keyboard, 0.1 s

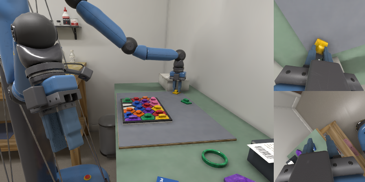R -134 200 288, 29 90 -32, -83 41 38, 39. L 266 344 1089, 0 100 0, -90 0 44, 23. Base. Camera 377, 0 31 95, 100 -1 0

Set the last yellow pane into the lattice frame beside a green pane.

L> r5 x22
